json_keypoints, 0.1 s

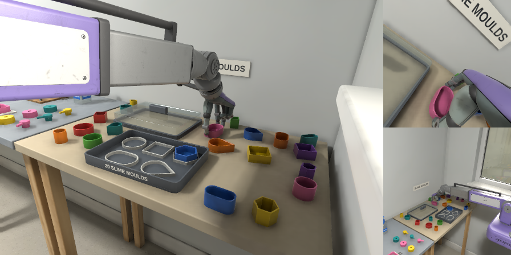R 819 -58 25, 0 0 -100, 100 -10 0, 72, tips 15 2 122, 23 89 123, 6 90 123, -8 31 77, -18 32 69. Base. Camera 183 -323 293, 82 44 -37, 49 -87 3
{"arm": {"points": [819.3, -57.4, 145.1, 773.8, -53.1, 25.1, 865.1, -62.0, 25.2], "thumb": [14.8, 2.5, 122.2], "index": [23.5, 88.9, 122.9], "middle": [6.0, 89.5, 123.2], "ring": [-8.4, 30.7, 76.6], "little": [-17.8, 31.7, 68.6]}, "base": [0.0, 0.0, 0.000]}

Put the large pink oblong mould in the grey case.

{"arm": {"points": [819.0, -57.6, 152.9, 780.9, -54.0, 32.9, 857.3, -61.5, 33.0], "thumb": [15.8, 10.5, 122.2], "index": [22.9, 85.1, 123.5], "middle": [6.3, 86.3, 123.1], "ring": [-8.4, 29.7, 72.6], "little": [-15.8, 30.7, 64.6]}}
